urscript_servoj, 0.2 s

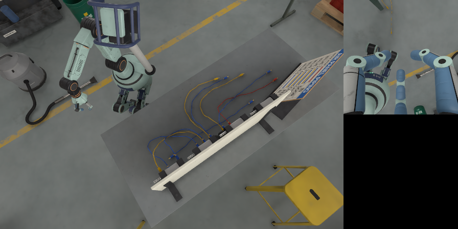R joints 9 -15 116 2 57 87, 380 -52 879, 14 -3 -99, -13 -99 1, 41, tips 0 -28 147, 25 14 147, -25 14 147. Torso joints 20. Base. Camera 701 759 2083, -32 -18 -93, -29 95 -8
servoj([0.1609, -0.2606, 2.0160, 0.0412, 1.0025, 1.5265])
rq_move(181)
set_thumb([0.000, -0.028, 0.147])
set_index([0.025, 0.014, 0.147])
set_middle([-0.025, 0.014, 0.147])
set_torso([0.020])
set_base([0.000, 0.000, 0.0000])

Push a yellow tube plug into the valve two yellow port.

servoj([0.1475, -0.2253, 2.0518, 0.0386, 0.9396, 1.5207])
set_base([0.000, 0.000, 0.0001])
